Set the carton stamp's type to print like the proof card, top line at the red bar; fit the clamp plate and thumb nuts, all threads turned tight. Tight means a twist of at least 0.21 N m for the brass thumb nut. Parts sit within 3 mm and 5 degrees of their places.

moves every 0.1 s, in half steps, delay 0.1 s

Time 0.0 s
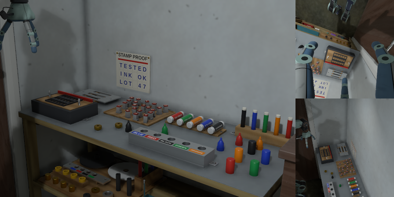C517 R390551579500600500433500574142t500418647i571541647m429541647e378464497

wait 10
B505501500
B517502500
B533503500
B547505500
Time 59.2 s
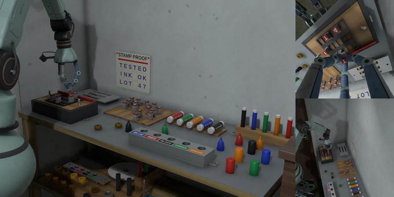C517 R418597625507600496518503598013t500484646i511506645m487508647e406479562

R502530501
R500524500
R500512500
hold
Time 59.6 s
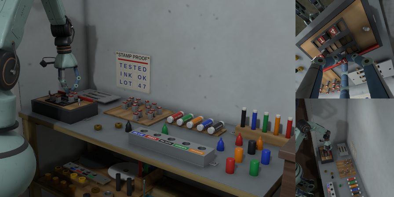C517 R418603625507600495518503598013t500484646i511506645m487508647e407481565

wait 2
R500502500
R501502498502496501500
R501504498503494502500
R501504498
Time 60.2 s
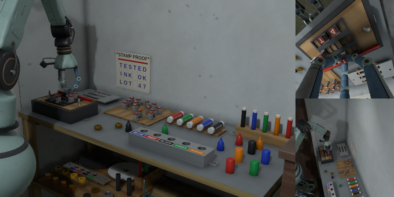C517 R418603625506600496516503599013t500484646i511506645m487508647e407481565

R500506500i495497498m510491494
R500508500
R500508500
R500506500
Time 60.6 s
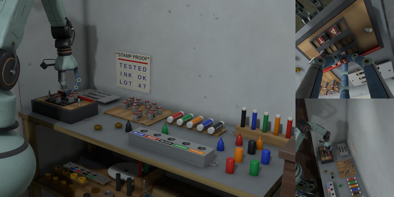C517 R418605625506600497515502599013t500484646i511506646m487508647e407481566

R500506500
Rt499509496i493497497m511491494
Rm511491493
Rt499511495i492496495m512490492
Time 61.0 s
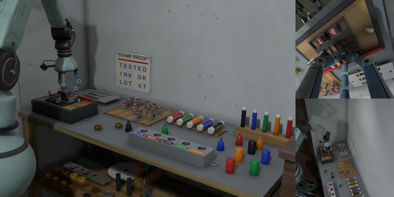C517 R418606625506600497515502599013t500484646i511506646m487508647e407482566

Rt499511495
R500500500t499511495i492496496
Rt499511495i493496496
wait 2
Rt500505498i496498499m506495497
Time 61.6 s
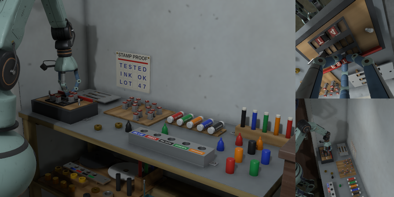C517 R418606625506600497515502599013t500484646i511506645m487508646e407482566

Rt500501500i499500500m501500500
Rt500498500i502501500m498501500
Rt500496500i504502500m497502500
Rt500496499m497501499
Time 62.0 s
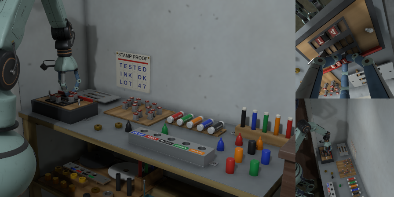C517 R418606625506600497515502599016t500482647i512507646m485509647e407482566

hold
Rt500499500i503502500m498501500
Ri503502500
hold
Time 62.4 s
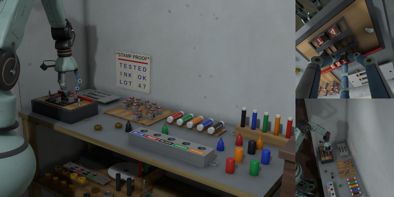C517 R418606625506600497515502599023t500479646i516509646m483510646e407482566

Ri502501501
R500494500
R500486500
R500478500
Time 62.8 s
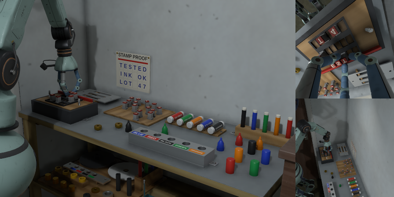C517 R418605625506600497515502599025t500479647i518510647m482510647e407482566

R502474501500502500500
R517478503501506498500
R537488508503510499500
R560496512502518501500
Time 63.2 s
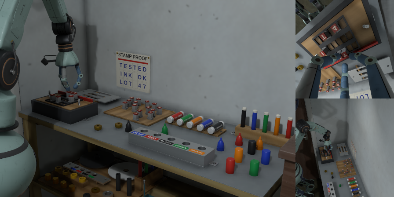C517 R421600625506600498518501598025t500479647i518510647m482510647e407480563

R580500517502524501500
R602502521504530500500
R614502523504534500500
R624500527504538500500
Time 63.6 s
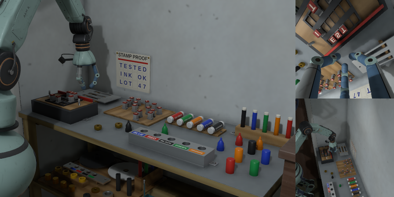C517 R440600629505600499537499593025t500479647i518510647m482510647e413483565

R625500528507538500500
R626500526507538500500
R623500524504536500500
R614504523504534500500
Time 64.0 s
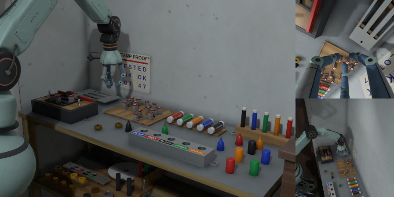C517 R467600635504600501562497579025t500479647i518510647m482510647e425492570

R602510524504532500500
R582524518504526500500
R562544513504518500500
R540552507503512499500
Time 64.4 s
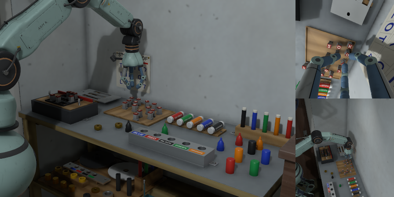C517 R487603640503600503577496564025t500479647i518510647m482510647e437504574

R517548503
R503532502
R499514502
hold
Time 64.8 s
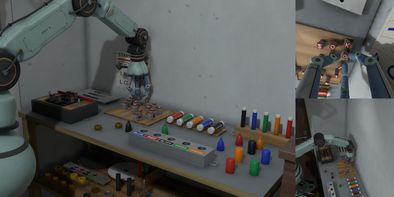C517 R491612641503600504580495560025t500479647i518510647m482510647e441512577

hold
hold
R502510501
R503520502
R502524501
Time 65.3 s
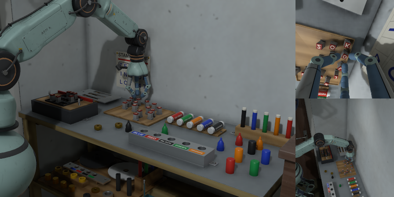C517 R491613641503600504579495561025t500479647i518510647m482510647e441513577

R500522500
R500514500
R500508500
hold
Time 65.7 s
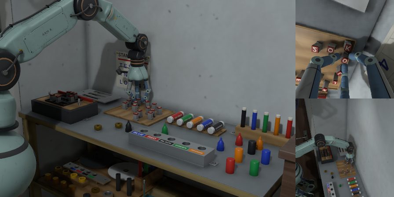C517 R491617641503600504579495561025t500479647i518510647m482510647e442515578

R500500500
Rt500505500i495497500m504497500
hold
Rt500505500i495497500m504497500
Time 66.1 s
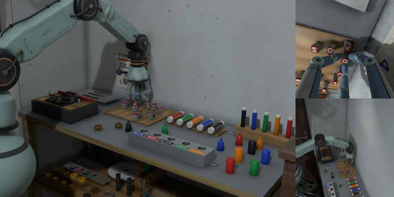C517 R491618641503600504579495561021t500482647i516509647m484509647e442515578

Rt500505500i495497500m505497500
Rt500501500i498499499m501500499
Rt500504498i493496496m507497496
Rt500508495i488494492m512494493
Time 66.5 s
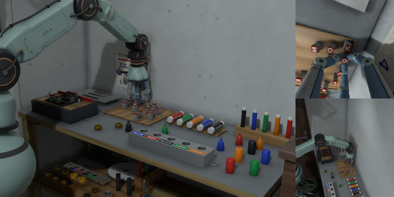C517 R491618641503600504579495561016t500485647i514508648m485508647e442515578

Rt500511494i485492491m515492492
Rt500510495
Rt500509496i486493493
hold
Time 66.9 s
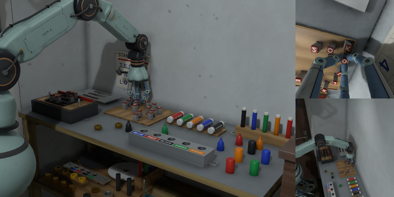C517 R491618641503600504579495561013t500486646i513507646m486507646e442515578

hold
R485474494500490500500
R469444486500478500500
R445418475499462502500
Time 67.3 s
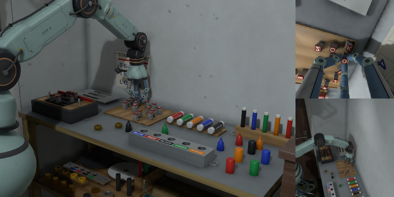C517 R489614640503600504576495565013t500486646i513507646m486507646e441513577

R425410462499448502500
R400426452499432502500
R386456446499420502500
R375480440499412502500
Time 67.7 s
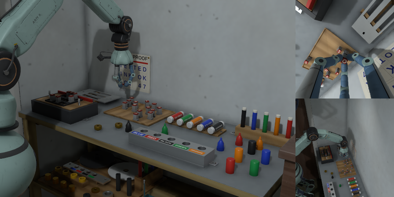C517 R471598632501600505542495590013t500486646i513507646m486507646e430494568

R367494438499408502500
R366500437501408503500
R366500437502408501500
R377500441502414501500
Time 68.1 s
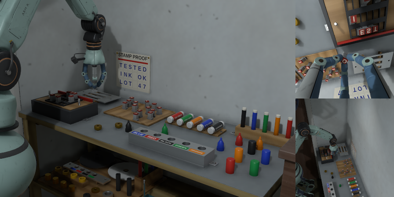C517 R443596618497600506476494597013t500486646i513507646m486507646e417479557

R386500446503420502500
R404500455503432502500
R425500465501448503500
R450504478501466503500
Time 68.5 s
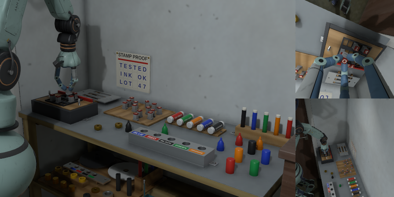C517 R420596607495600506429492570013t500486646i513507646m486507646e408471547

R474508489501482503500
R491520495499492502500
R497530498i486494492m515494492
R500530500
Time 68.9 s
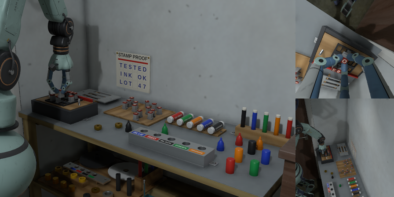C517 R415599605493600505420491560013t500486646i513507646m486507646e406471546

R500524500
R500514500
hold
hold
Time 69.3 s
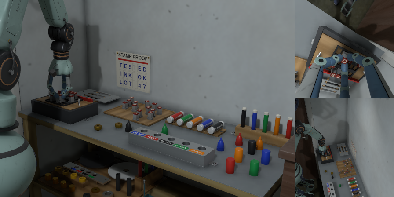C517 R415604605493600505421491560013t500486646i513507646m486507646e408473550

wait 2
R501500498
R501502498500502500500
hold
R500504500
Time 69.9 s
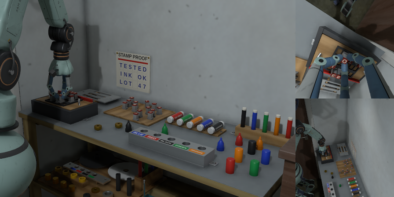C517 R415604605493600505421491561013t500486646i513507646m486507646e408473550

R500506500
R500508500
R502508501
Ri485495493
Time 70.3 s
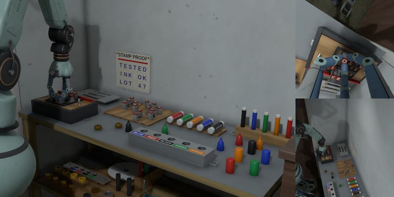C517 R415605605493600505421491561013t500486646i513507646m486507646e408473551

R500502500
hold
hold
hold
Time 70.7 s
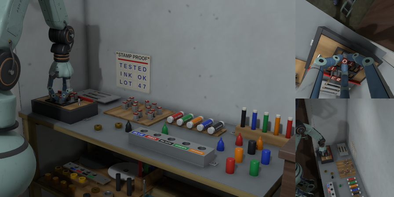C517 R415606605493600505421491561013t500487646i513508647m486508646e408474551

Rt500504498i492497496m508497496
Rt500499500i499500500m501500500
Rt500498500i502501500m498501500
Rt500496500i503502500m497502500
Rt500496500i503502500m497502500
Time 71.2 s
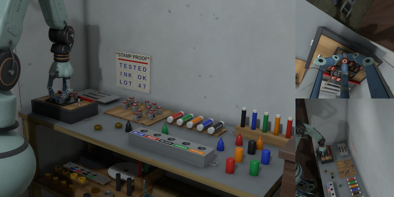C517 R415606605493600505421491561017t500485646i514508647m485508647e408473551

hold
Rt500498500i502501500
Rt500498501
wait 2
R500494500
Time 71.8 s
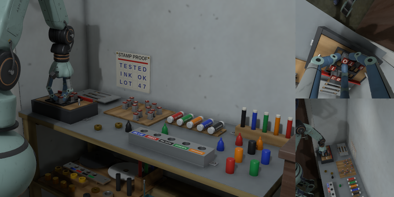C517 R415606605493600505421491561025t500480647i518510647m482510647e408473551

R500486500
R502478501
R503474502500502500500
R514480508498510499500
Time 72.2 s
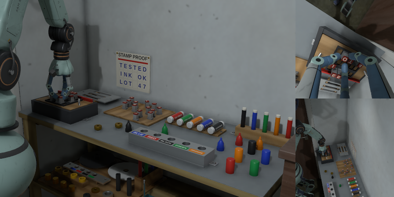C517 R415603605493600505421491561025t500479647i518510647m482510647e408472549

R534490520497522501500
R556498535496536500500
R578500549496550500500
R594500558496562500500
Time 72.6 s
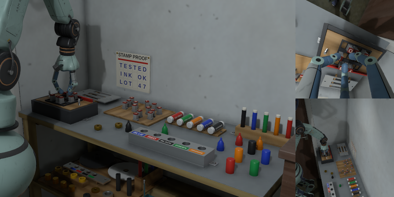C517 R422600609493600504432492573025t500479647i518510647m482510647e409473551

R608500564494572499500
R617502569494578499500
R619502573495580497500
R618502572496578495500
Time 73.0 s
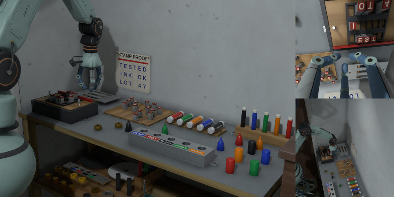C517 R445600623495600502478496597025t500479647i518510647m482510647e419482561

R617502569496578495500
R610504565498572496500
R597508560498564496500
R578522549499554497500
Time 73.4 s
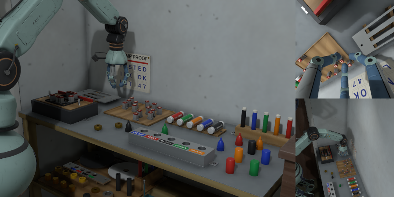C517 R470600638498600500534500594025t500479647i518510647m482510647e430498573

R557544536500540496500
R538554522500524496500
R514548511501510498500
R502532504
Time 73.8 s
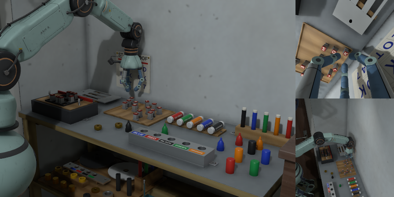C517 R484608646500600499562501579025t500479647i518510647m482510647e438514580

R500514500
R498504499
hold
hold
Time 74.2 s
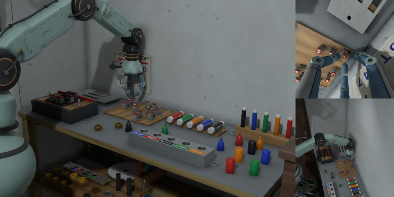C517 R484612646500600500563500578025t500479647i518510647m482510647e438516581

R499510502
R501520503
R501524503
R500522500
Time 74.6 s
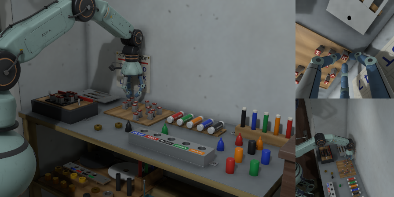C517 R484614646500600500562500578025t500479647i518510647m482510647e439517582

R500512500
R500506500
R498502499
hold
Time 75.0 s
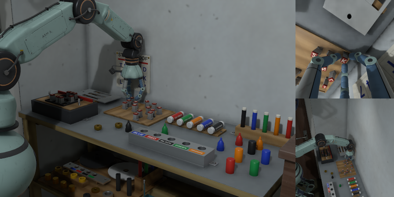C517 R484618647500600500562500578025t500479647i518510647m482510647e439519582

hold
R500500500
Rt500506500i495497500m505497500
hold
Rt500506500i495497500m505497500
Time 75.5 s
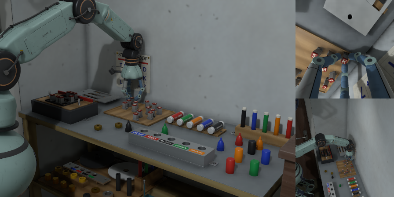C517 R484618646500600500562500578020t500482647i516509647m484509647e439518582

Rt500506500i495497500m505497500
Rt500504498i494497497m506497497
Rt500508495i489494493m511494493
Rt500511493i485491490m515492490
Ri486492491
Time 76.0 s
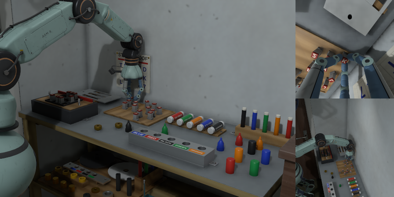C517 R484618646500600500562500578014t500486647i514508647m486508647e439518582

Rt500510495i486493492m514493492
hold
hold
R486474496500492500500
R467444490500480500500
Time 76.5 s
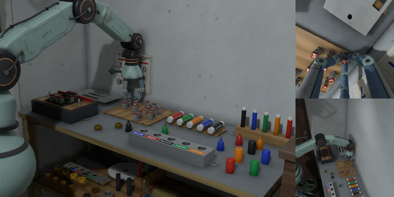C517 R484618646500600500562500578013t500487646i513507646m487507646e439518582

R441418481500466500500
R418410474500454500500
R395428470500440500500
R380456464500432500500
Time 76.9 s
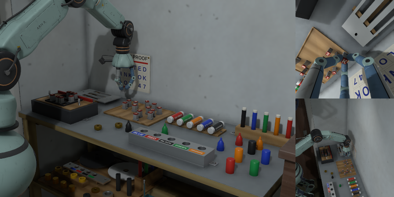C517 R472602643500600501542499591013t500487646i513507646m487507646e431502576

R367478461500424500500
R362494458499420502500
R360500458497420501500
R363500461498422499500
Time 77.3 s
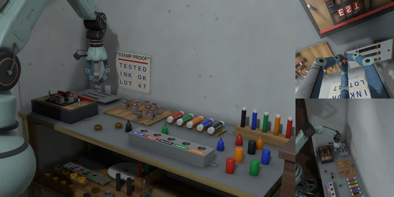C517 R444596634501600502487498599013t500487646i513507646m487507646e417485567

R372500461500426500500
R388500466499436502500
R409502474499448502500
R431508480499460502500
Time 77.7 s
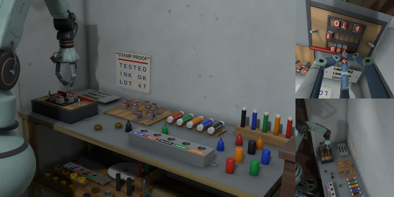C517 R416596626501600502438499578013t500487646i513507646m487507646e406477560

R458520489499476502500
R480530495499488502500
R494530499
R500524500i485494492m514494493
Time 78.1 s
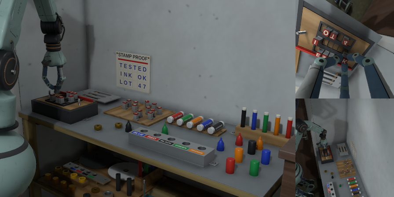C517 R406600623500600502423499564013t500487646i513507646m487507646e403477560

R501514498
hold
hold
hold
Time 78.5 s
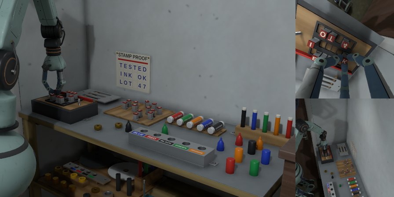C517 R406604623500600501423499563013t500487646i513508646m487508646e404478562

R501500503
R501500503501498503500
R502502501
R502504501499498502500
R500504500
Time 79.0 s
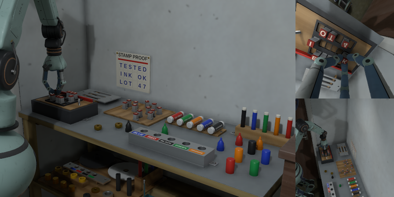C517 R406604623499600502422498563013t500487646i513508646m487508646e404479562

R500506500
R500508500
R500500500
hold
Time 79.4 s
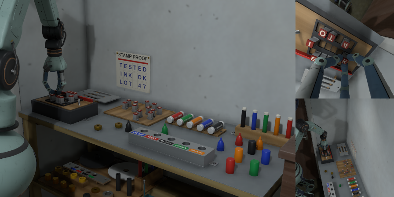C517 R406605623498600501422498562013t500487646i513508646m487508646e404479563

hold
hold
hold
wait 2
R500498500
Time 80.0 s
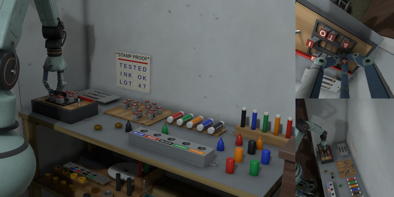C517 R406604623499600501422498562013t500487646i513508646m487508646e404479563

R499496497499500502500
R499498497t500508496i484494492m515494492
R500502500499500502500
R500504500
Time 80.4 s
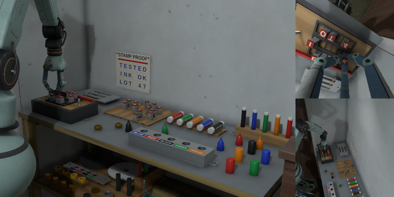C517 R406604623498600501422498562013t500487646i513508646m487508646e404479563

R500506500
R500508500
R500508500
hold
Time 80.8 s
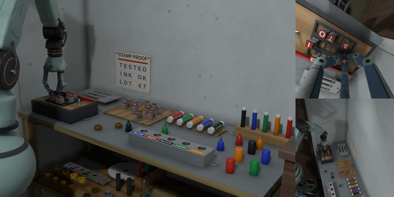C517 R406605623497600500422498562013t500487646i513508646m487508646e404479564

hold
hold
Rt500505498i490496495m510496495
Rt500501499i497499499m502499499
Rt500498500i501501500m499501500
